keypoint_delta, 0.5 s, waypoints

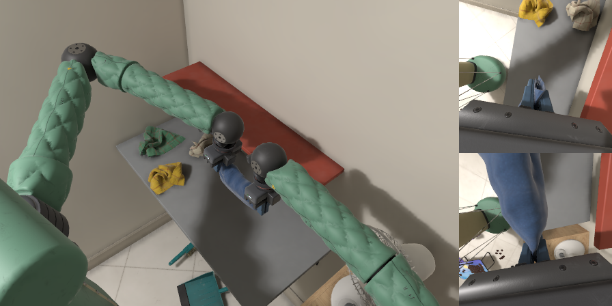R 97 846 586, 0 100 0, 78 0 62, 6. L -33 846 749, -14 97 19, 79 -1 62, 7. Base. Camera 1164, 0 72 69, 100 0 0

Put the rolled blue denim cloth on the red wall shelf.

R550447539504499503496499498 L551447539496499498503499504 B500500500
